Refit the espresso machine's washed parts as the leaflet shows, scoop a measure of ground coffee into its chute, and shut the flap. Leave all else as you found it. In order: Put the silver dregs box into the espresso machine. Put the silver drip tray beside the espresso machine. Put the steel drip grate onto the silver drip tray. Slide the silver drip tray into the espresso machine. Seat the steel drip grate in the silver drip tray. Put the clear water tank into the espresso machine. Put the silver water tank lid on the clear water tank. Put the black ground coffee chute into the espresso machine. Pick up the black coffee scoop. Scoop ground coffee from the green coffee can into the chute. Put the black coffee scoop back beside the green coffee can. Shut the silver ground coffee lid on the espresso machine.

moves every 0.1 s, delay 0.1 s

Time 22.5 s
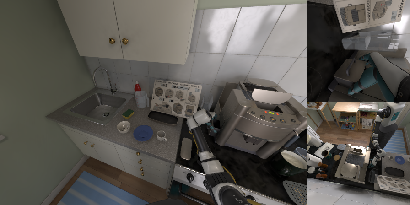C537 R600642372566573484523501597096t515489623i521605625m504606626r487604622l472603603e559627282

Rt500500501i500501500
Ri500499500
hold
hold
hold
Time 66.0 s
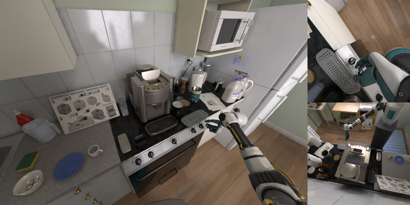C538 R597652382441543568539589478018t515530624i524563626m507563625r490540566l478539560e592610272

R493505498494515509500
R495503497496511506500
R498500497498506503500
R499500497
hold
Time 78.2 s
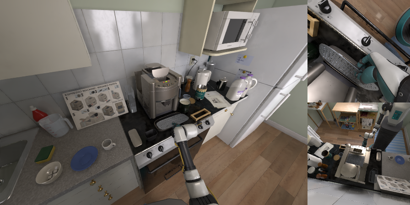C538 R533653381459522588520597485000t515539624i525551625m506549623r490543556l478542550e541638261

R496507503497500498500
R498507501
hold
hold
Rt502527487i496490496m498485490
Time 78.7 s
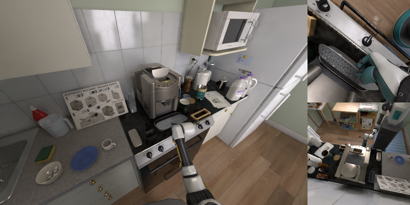C538 R533657382459526587522596481000t514539624i525551625m506549623r490543556l478542550e539636265

hold
hold
R498500498500499500500
R497500497500498500500
hold
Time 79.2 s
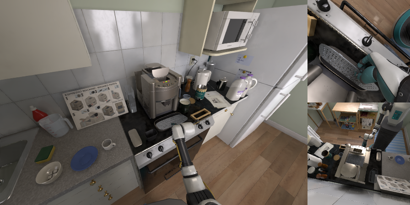C538 R533656382459527587522596481000t514539624i524551625m506549623r490543556l478542550e539636265

R497500497
R497500498
hold
hold
hold
R498501499497500500500t501514495i498494498m499492495
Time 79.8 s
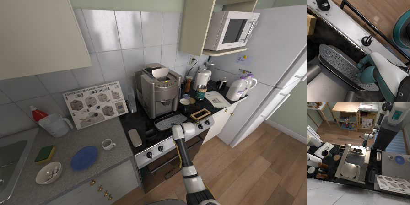C538 R532656382458527587523596482000t514539624i524551625m506549623r490543556l478542550e539637264

R498502499494500499500t501500500i500499500m500499500
R498502500492500499500t500498500i500502500m500502500
R498503500492501499500t500496500i501506501m500504500
R498503500492501499500t500493500i501510501m500509500r500499502l500499501
R498502499493501499500i500509499m500511500r500498506l501497503
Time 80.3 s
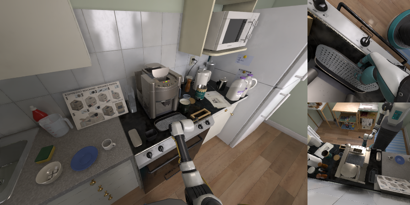C538 R532658382459536584523593471003t515536624i524554626m506553624r490543556l478542551e538635269

R498504499492500499500t500497500i500509500m500508501r500499504l501499504
R498505499492500499500i500509500m500503501r500499503l501499506
R498503500492501498500i500502500m500500501r500499505
R498503499493501498500i500499500m500500501l500499504
R500501496r500500504l500500502
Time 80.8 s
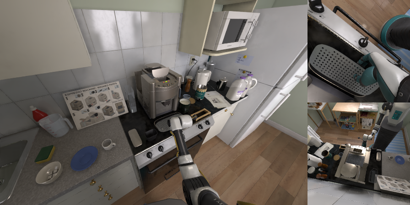C538 R532660382461548579525588459016t515531624i524564625m506561625r490540563l479540557e537632274

R501500492498500500500
R503500488l501500501
R504500486
R505501486
R504501487
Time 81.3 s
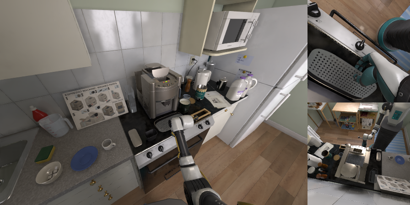C538 R534660378462550577525586456016t515531624i524562625m506562625r490540566l479539559e538633273

R502500492
hold
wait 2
R498501498
R499500498m500501500
R503498500
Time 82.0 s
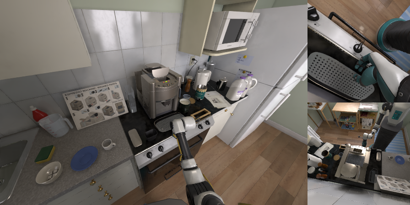C538 R535660376461550577525586456015t515531624i524562625m506561625r490540566l479539560e540634271

R508495503
R509494506
R507495506
R501497506
R497497506
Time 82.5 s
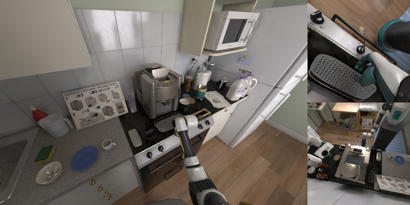C538 R539658378461550577525586456016t515531624i524562625m506562625r490540566l479539560e543633273

R493498507
R493498506
R493499506
R494500506
R493500507
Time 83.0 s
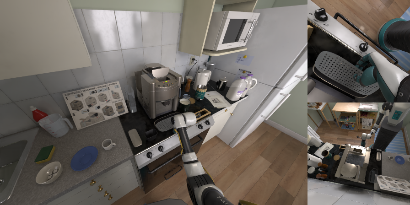C538 R537657382461550577525586456016t515531624i524562625m506562625r490540566l479539560e541631277

R493500507
R492499509
R492500510
R492499512
R492500512m500499500
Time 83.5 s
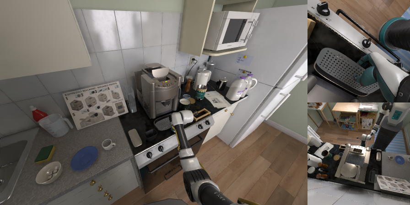C538 R535657387461550577525586456016t515531624i524563625m506562625r490540566l479539560e538629281

R491500513i499499500
R491500512
R493500510i499498500
R495500507i500498500
R495500506
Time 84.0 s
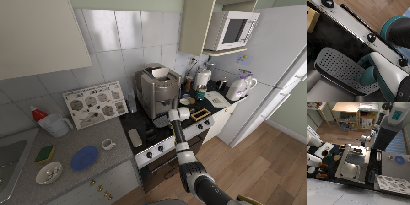C538 R531657393461550577525586456016t515531624i523562625m506562625r490540566l479539560e534625286

R495500505
hold
hold
hold
R499503498m501501500
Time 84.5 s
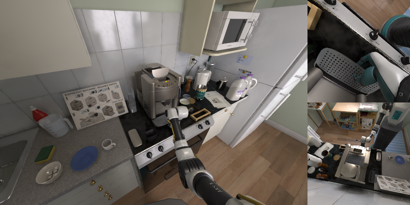C538 R530657396462550577525586456015t515531624i524562626m506561625r490540566l479539560e533623289

R500505496
R502507493
R503506490
R505503487i500501500m499500500
R506501485
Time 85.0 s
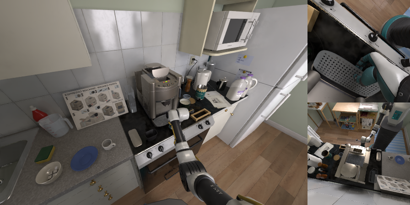C538 R532659393461550577525586456015t515531624i523561625m507562625r490540566l479539560e534625286

R507501485
R506501487
R503500492
hold
hold
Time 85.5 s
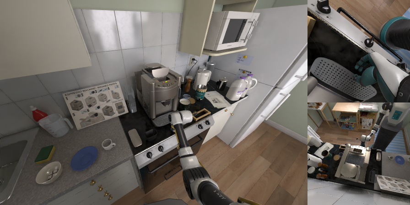C538 R535659388461550577525586456016t515531624i524562625m506562625r490540566l479539560e538628282

R498500498
hold
Rt500504500i500495500m500495500
hold
Ri500495500m500495500
Rt500503500i500495500m500495500
Rt500503500i500495500m500495500
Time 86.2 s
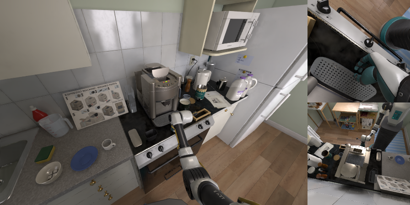C538 R535659388461550577525586456007t515535624i524557626m506557625r490540566l479539560e538628282

Rt500503501i500494500m500495500
Rt500504501m500496500
Rt500504500
hold
Rt501506498i499498499m500498499r500500499l500500499
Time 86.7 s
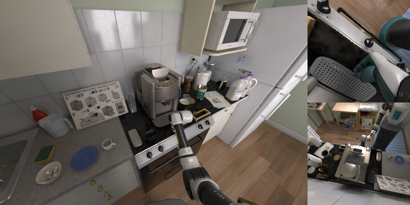C538 R535659388461550577525586456000t515539625i524551626m506551626r490540566l479539560e538628282

Rt501506498i499497499m500497499r500500497l500500498
Rt500504499i500498499m500498499l500500497
Rt500504499i500498499r500500497
Rt500503499r500501498
hold
Rt500504499l500501499
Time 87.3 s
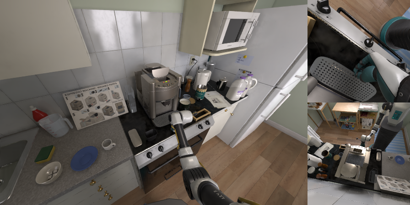C538 R535659388461550577525586456000t515541624i524550625m506550625r490541562l479539556e538628282

R500500498
Rr500500499
hold
hold
R498500499
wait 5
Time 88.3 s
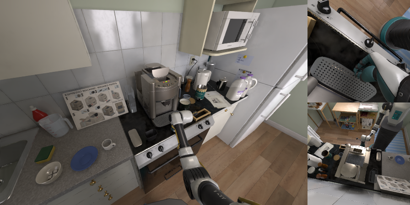C538 R535659388461550577525586456000t515541625i524550625m506550625r490541561l479540555e538628282

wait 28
Rt500503499r500500501
Rt500501499i499501500m500501499r500500502l500500501
Rt500498500i500504500m500504500r500500503l500500502
Rt500497500i500505500m500505500r500500503
Rt500497500l500500502
Rr500500502
hold
Rr500499501l500499501
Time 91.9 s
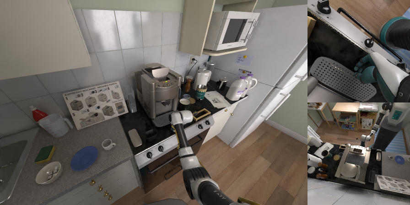C538 R535659388461550577525586456003t515538624i524556625m506556625r490541566l478540558e538628282

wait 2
R498499498
R497498498l501500500
R496498499
R496499501
R496500502
R496500502
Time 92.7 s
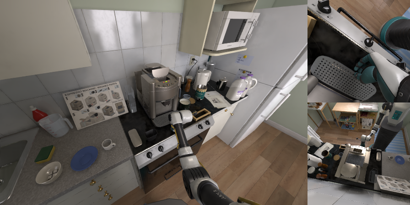C538 R534658389461550577525586456002t515538624i524556625m506556625r490540566l479539559e537628282

R495500503
R495500504
R494500505
R495499505
R495499504
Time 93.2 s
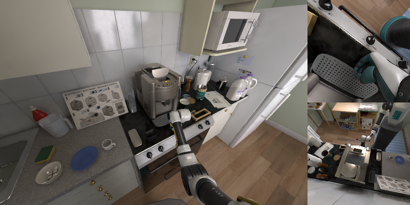C538 R533658391461550577525586456003t515538624i524556625m506556625r490540566l479539559e536626284

R495499504
R495500504
R496500503
R497500502
R497500501
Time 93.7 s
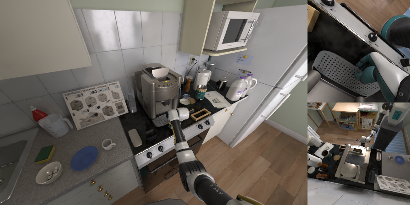C538 R531658394461550577525586456003t515538624i524556626m506556625r490540566l479539559e534625287

hold
R498499499
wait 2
Ri499499500
Rt500494500i500506499m500506499
R498500499501501500500i499507499m500508499
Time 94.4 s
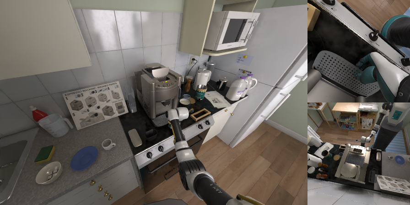C538 R531658395461550577525586456004t515538624i524556626m506556625r490540566l479539559e534624287

R498501498i500507499m500506500
R498502497500501500500i500502500m500501500
R499502496i500499501m500499501
R500501495
R502500493
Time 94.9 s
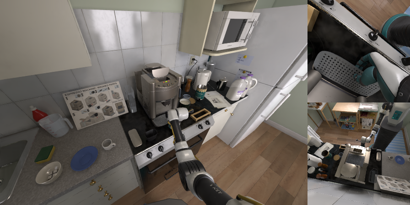C538 R531659395463550578524587456015t515532624i523562625m506562625r490540566l479539559e534624287

R504500491
R505500490
R505499490
R503498491
R501497494
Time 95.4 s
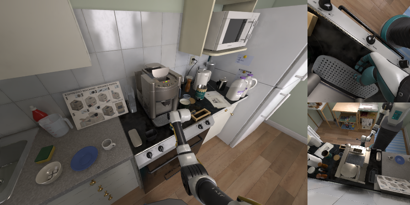C538 R534658391463550578524587456015t515532624i523562626m506562626r490540566l479539559e536627284

R500496497
hold
hold
hold
R499497499
R500495499
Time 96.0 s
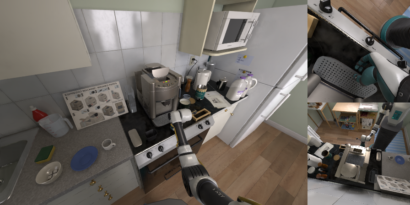C538 R534657390463550578524587456015t515532624i523562626m506562626r490540566l479539559e537627283

R500495500
R498498501
R496499502
R495500502
R495500502
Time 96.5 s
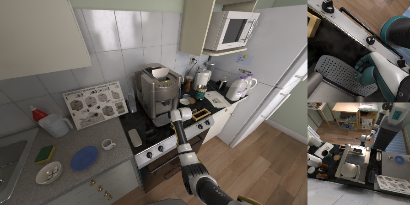C538 R534655391463550578524587456015t515532624i523562626m506562626r490540566l479539559e537626285

R495500502
R495500503
R495500503
R496500502
R496500501m500499499
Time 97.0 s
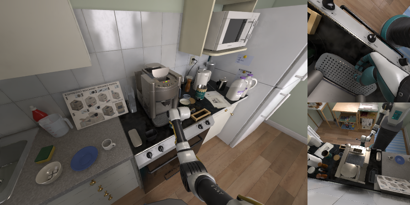C538 R532656394462550578524587456015t515532624i523562626m506563626r490540566l479539559e535625286

R497500500
Ri501500500m500498499
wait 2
R498499499
R497499500m500498499
R496498501
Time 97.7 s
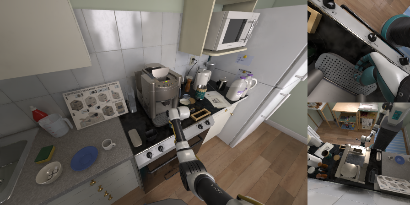C538 R532656394463550578524587456015t515532624i524562626m507563625r490540566l479539559e534624287

R496499502m499497499
R496499503i499500499
R495499504
R494500504m500497500
R493502505
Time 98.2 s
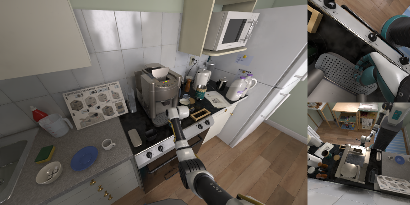C538 R532655395463551578524586456015t515532624i523562625m506563625r490540566l479539559e534623289

R493503505
R494502505i500500501m500496501
R494501504
R495501503
hold
